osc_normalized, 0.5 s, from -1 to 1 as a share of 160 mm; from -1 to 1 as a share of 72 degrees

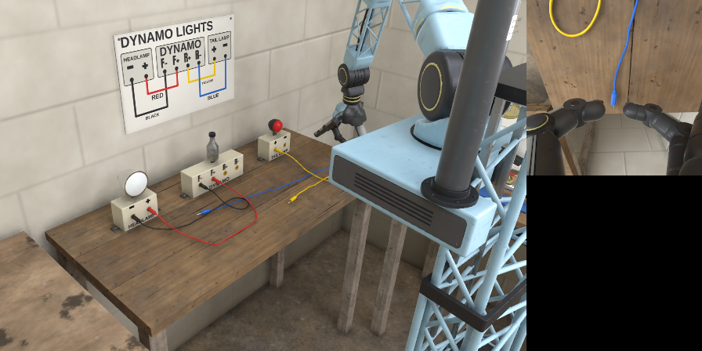R 629 -391 928, 3 -11 -99, 100 7 3, 22, tips 0 -24 158, 30 123 159, 0 21 160, -30 123 159. Base. Camera -369 865 1692, 66 -56 -50, -64 -77 3

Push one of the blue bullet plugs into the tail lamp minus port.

[-0.027, -0.086, -0.169, -0.006, 0.007, -0.129, 0.72, 0.000, 0.000, 0.000, 0.000, 0.000, 0.000, 0.000, 0.000, 0.000, 0.000, 0.000, 0.000, 0.000, 0.000, 0.000]
